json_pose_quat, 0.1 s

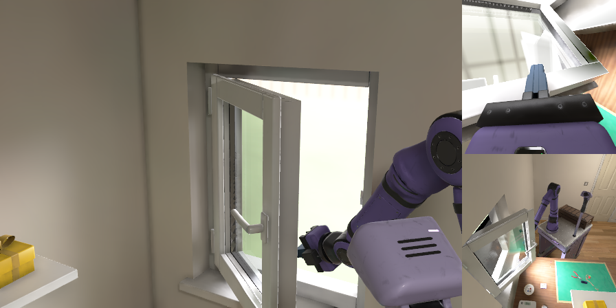R 821 94 1227, 85 33 -41, -25 -44 -86, 0. Camera -290 497 1780, 95 -19 -26, -20 -98 -1
{"arm": {"position": [0.821, 0.094, 1.227], "rotation": [0.392, -0.760, 0.359, -0.375], "gripper": 0.000}}

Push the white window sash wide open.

{"arm": {"position": [0.812, 0.128, 1.229], "rotation": [0.377, -0.787, 0.326, -0.363]}}
